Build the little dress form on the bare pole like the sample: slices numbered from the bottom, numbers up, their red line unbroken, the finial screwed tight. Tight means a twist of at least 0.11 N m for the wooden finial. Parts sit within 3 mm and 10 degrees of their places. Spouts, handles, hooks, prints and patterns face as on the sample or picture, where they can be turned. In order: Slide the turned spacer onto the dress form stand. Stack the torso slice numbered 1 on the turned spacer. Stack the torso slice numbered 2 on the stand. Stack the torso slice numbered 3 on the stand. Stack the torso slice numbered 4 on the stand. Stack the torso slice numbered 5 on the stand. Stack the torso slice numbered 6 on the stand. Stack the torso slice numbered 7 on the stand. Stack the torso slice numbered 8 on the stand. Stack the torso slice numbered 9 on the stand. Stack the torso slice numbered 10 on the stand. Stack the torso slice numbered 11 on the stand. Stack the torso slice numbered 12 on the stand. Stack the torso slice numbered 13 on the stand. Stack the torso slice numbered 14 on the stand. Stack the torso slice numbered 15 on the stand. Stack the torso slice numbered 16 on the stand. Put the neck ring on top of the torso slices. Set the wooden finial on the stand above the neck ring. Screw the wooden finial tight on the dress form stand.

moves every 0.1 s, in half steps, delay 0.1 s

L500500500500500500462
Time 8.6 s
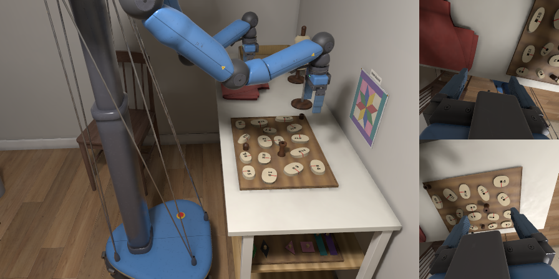C535 R590656521500600500506500400094e516611495 L542667631500600500506500400094e474632595

R495506498 L498504496500498496500
R486518493 L497508488501498491500
R474534485500502500500 L495516476502496484500
R462546477 L491524463504492477500
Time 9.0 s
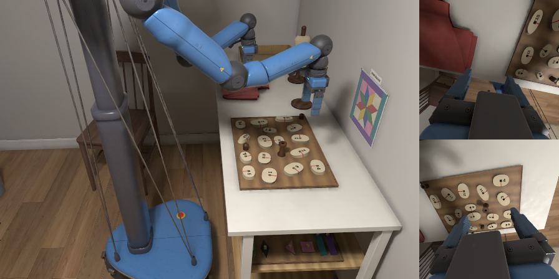C535 R588659520500600500506500400094e514612495 L542668629505600500507500400070e472633594

R450558468500502500500 L487532453504490472500
R440566464500504500500 L485536448504490468500
R434566465 L484538444503488466500
R429564464500502500500 L484540444505488465500
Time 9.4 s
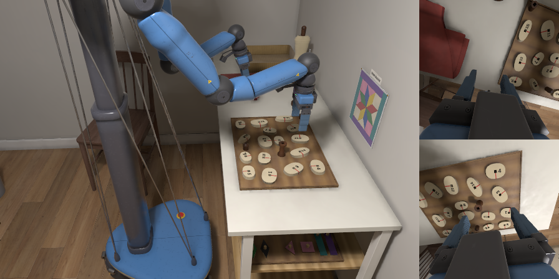C535 R577672513500600500503500400094e503622490 L539676619526596505515501401056e455637585

R425560464500502500500 L484540444507490465500
R423556465500504500500 L484540444507490465500
R418550464500504500500 L484540446508488467500
R416546463500504500500 L484538446508488467500
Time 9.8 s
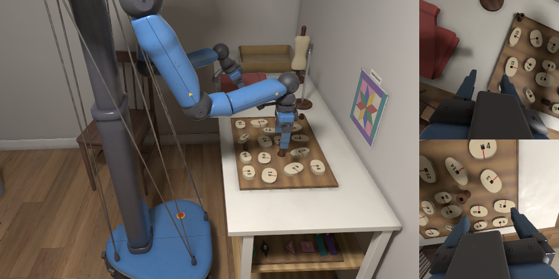C535 R560685505500600500501500400094e486631483 L535685606549586513524501403056e432636577

R414542464 L485534452508490471500
R412536465500502500500 L489528461505494476500
R410530465500504500500 L493520473504496483500
R408528466 L495514483504496490500
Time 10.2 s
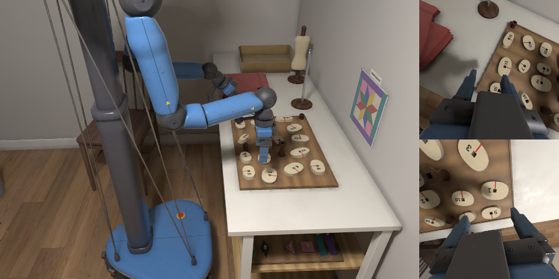C535 R540694497500600500499500400094e465637477 L532692596565574521530500405056e417632580

R408524466498504501500 L498506490502498495500
R406522465498504501500
R407522467500504500500 L499500498
R405520468501506502500
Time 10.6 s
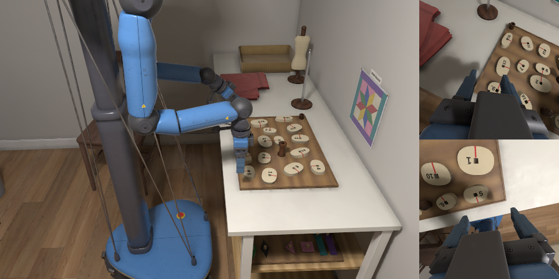C535 R519699489500600500496500400094e444637472 L532693595567571523532500405056e415631582

R405520468501506502500
R405522470500506500500
R406524471500506500500
R404528472500506500500
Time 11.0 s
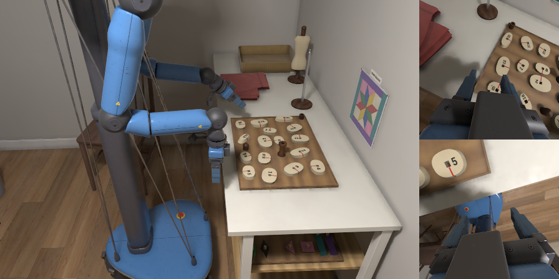C535 R498704482500600500491500400094e423632468 L532693594567571522532500405056e415631582

R405530474500508500500
R407534478498508501500
R410536481498508501500
R413538482500508500500
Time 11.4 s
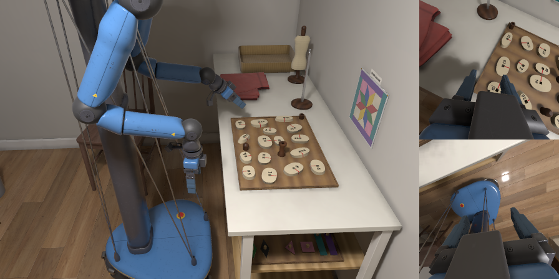C535 R477711477500600500486500401094e406623468 L532693594567571522532500405056e415631582

R421534487500508500500
R434530492500506500500
R453522496500504500500
R466516497500504500500
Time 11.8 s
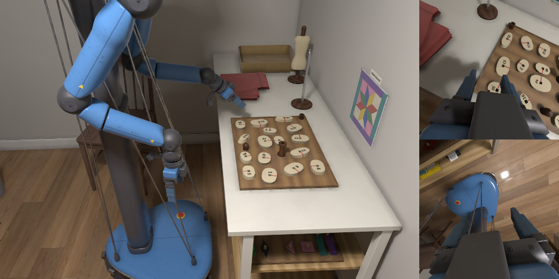C535 R461718475500600500480500402094e396615471 L532693594567571522532500405056e415631582

R480510498
hold
hold
hold
hold
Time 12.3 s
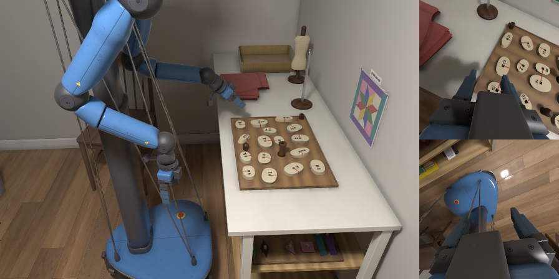C535 R458720474500600500479500402094e393614472 L532693594567571522532500405056e415631582

B500500499
B500500492
B501500479
B502501465
B503501453
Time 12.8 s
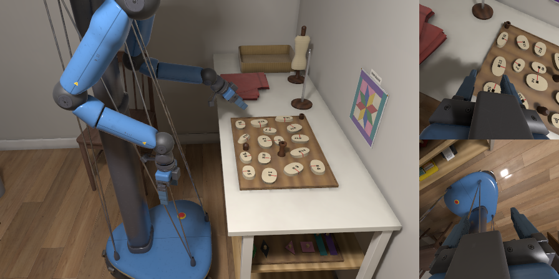C535 R455720473500600500475500403094e392614473 L535693590568571519527500404056e417631583

B504501443
B504500436
B504500431
B504501428
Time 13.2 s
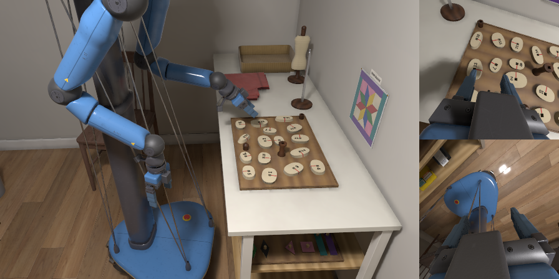C535 R447720470500600500458500409094e385614481 L546693571570571507510500400056e428631585

B505501428
B504501431
B504501437
B503501445
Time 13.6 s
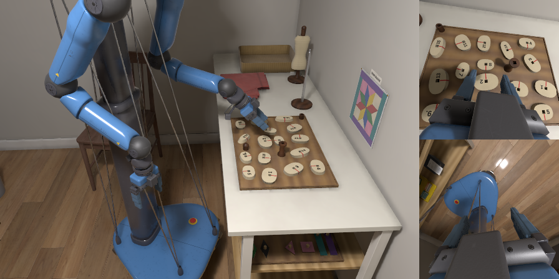C535 R436720469500600500439500421094e378614493 L555693545570571492488500401056e443631585

B503500456
B502500469
B501500482
hold
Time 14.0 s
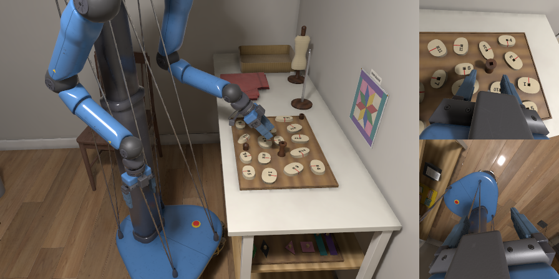C535 R430720469500600500430500429094e375614501 L557693530568571483476500403056e452631583

hold
hold
hold
hold
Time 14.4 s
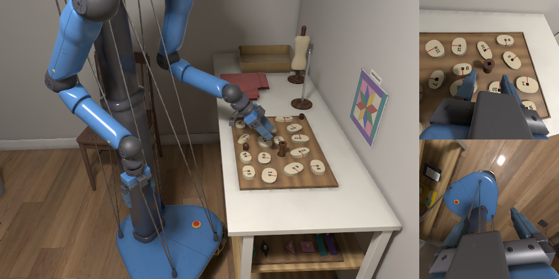C535 R430720469500600500429500429094e375614501 L557693530568571483475500403056e453631582

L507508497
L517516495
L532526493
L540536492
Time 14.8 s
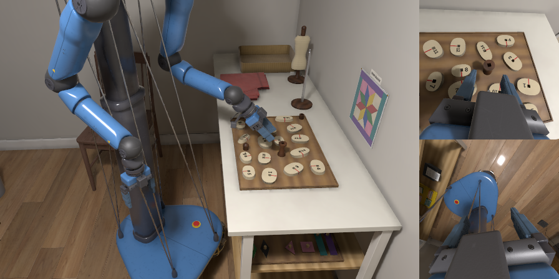C535 R430720469500600500429500429094e375614502 L560696529568571483476500403056e454632581

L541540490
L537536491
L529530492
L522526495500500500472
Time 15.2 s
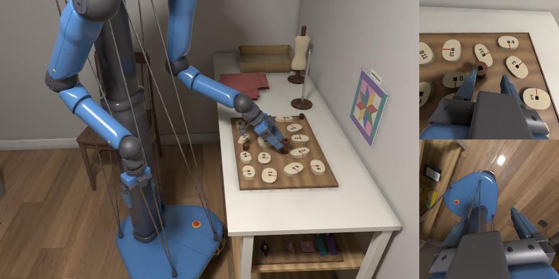C535 R430720469500600500429500429094e375614502 L569704527568571483475500403056e462635575

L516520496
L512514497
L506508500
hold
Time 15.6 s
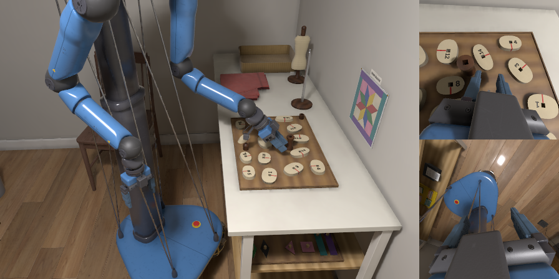C535 R430720469500600500429500429094e375614502 L572708526568571483475500403029e467636572

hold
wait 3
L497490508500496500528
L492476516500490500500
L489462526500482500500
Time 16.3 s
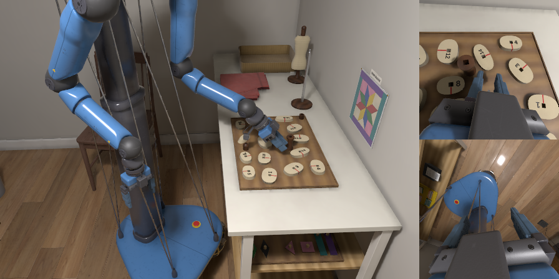C535 R430720469500600500429500429094e375614502 L572707527568571484477500403028e466636572

L486454534500476500500
L487454536500476500500
L488458533500478500500
L491468525502484499500
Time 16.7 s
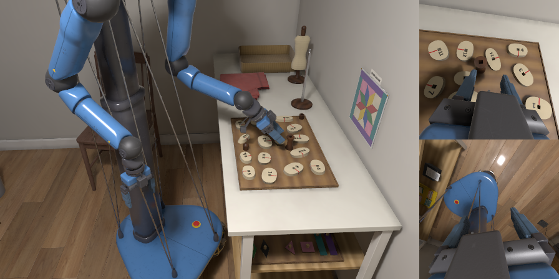C535 R430720469500600500429500429094e375614502 L569698534570571494492500400056e461635575

L493480516502490499500
L497490508500494500500
hold
hold
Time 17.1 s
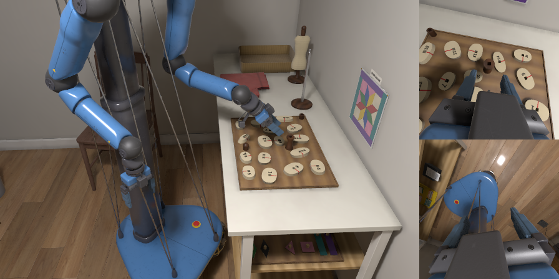C535 R430720469500600500429500429094e375614502 L567693538570571501501500400056e459634577

hold
L508508499
L520518501
L530528500
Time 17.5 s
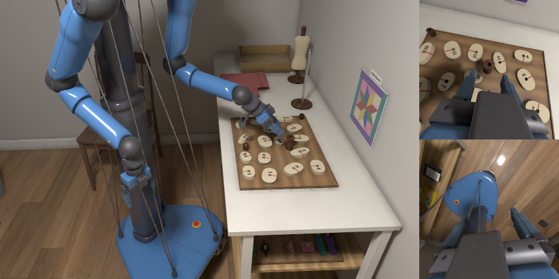C535 R430720469500600500429500429094e375614502 L569694538570571501501500400056e460634576

L539536501
L541538500
L539536501
L530530500
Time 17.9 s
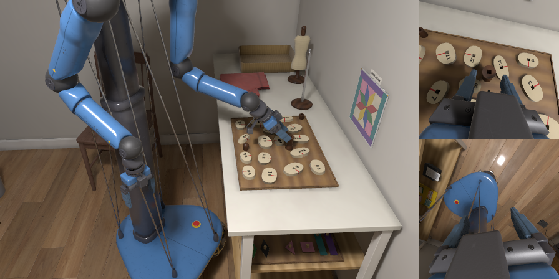C535 R430720469500600500429500429094e375614502 L577702538570571501501500400056e466636571

L522524502500500500472
L515518500
L509514501
L506508500
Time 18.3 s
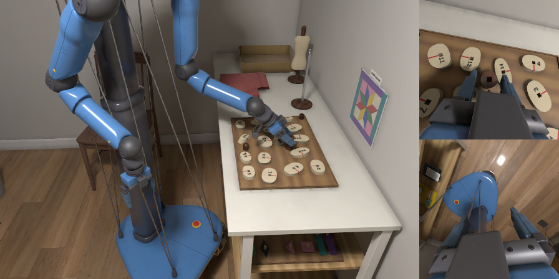C535 R430720469500600500429500429094e375614502 L582708538570571501501500400047e472637568

hold
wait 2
L498502501500500500494
hold
hold
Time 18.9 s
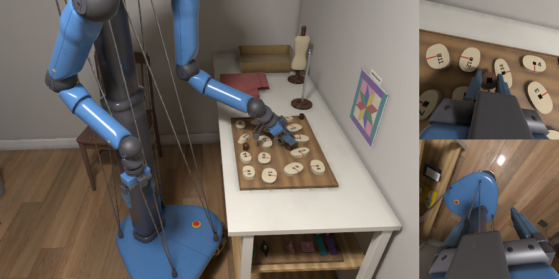C535 R430720469500600500429500429094e375614502 L582708538571571501501500400033e473637567

L498484501
L500464504
L508440519
L514426535
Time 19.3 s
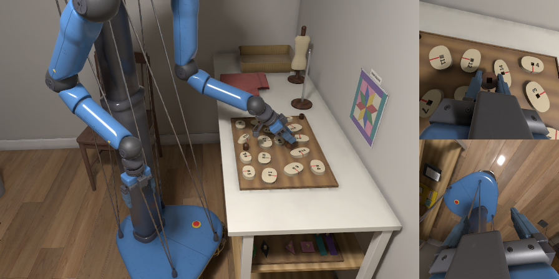C535 R430720469500600500429500429094e375614502 L582704538570571501501500400033e471637568

L521416556
L528410573
L531412582500500500500
L532414584
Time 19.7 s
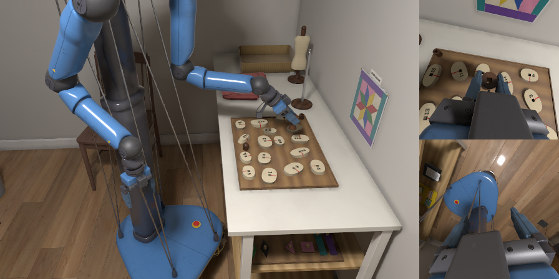C535 R430720469500600500429500429094e375614502 L587686550570571501501500400033e468636567

L533414586
L533414586502502499500
L533416586
L532416584
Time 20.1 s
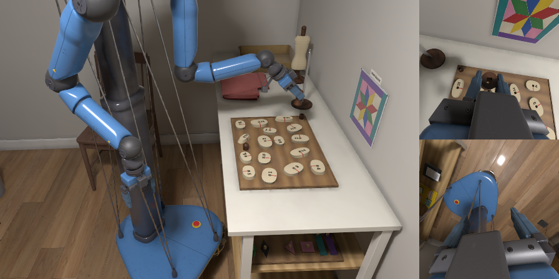C535 R430720469500600500429500429094e375614502 L594667569571571500500500400033e473637564

L532414584
L531414587
L531416587500500500500
L532416584
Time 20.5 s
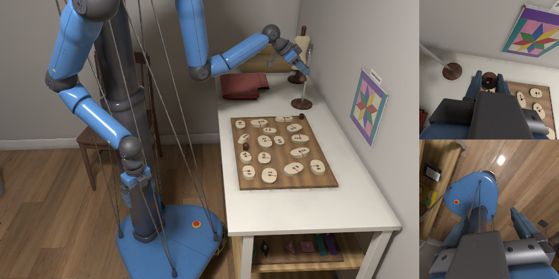C535 R430720469500600500429500429094e375614502 L601648588571571500499500400033e488637567

L532414584
L530414585
L530416585500502500500
L530414585
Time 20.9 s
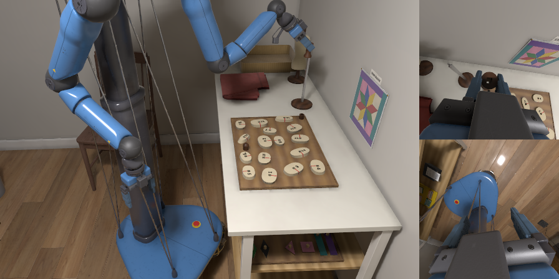C535 R430720469500600500429500429094e375614502 L608629606571571499499500400033e507632577

L530416583
L529422577
L525434566
L519446553502500499500
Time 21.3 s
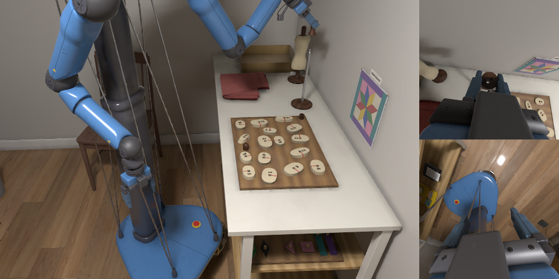C535 R430720469500600500429500429094e375614502 L615611625571571498498500400033e523622592

L513460536
L507474523
L505486511500500500500
hold
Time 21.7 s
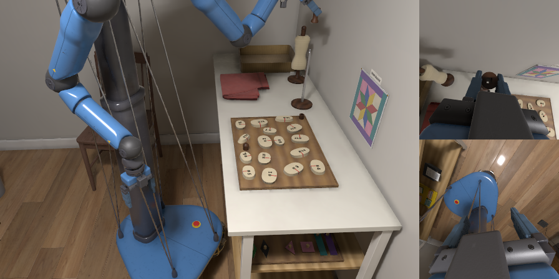C535 R430720469500600500429500429094e375614502 L618602634571571499498500400033e529615600

hold
hold
R500504500 L500504500
R500514500e499514498 L500514500e500514500
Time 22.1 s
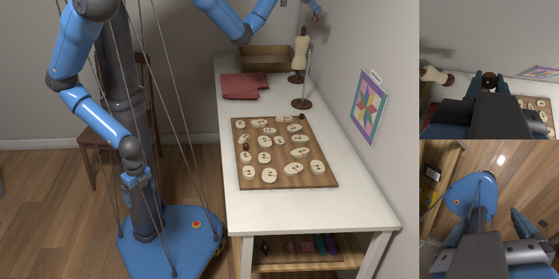C535 R430720469500600500429500429094e375614502 L618601634571571499498500400033e529614600

R500526500e497528499 L500528500e501528502
R500538500e500540500 L499540498e500540500
R500550500e504544498 L500548500e497544497
R500550500e504544498 L500548500e497544497
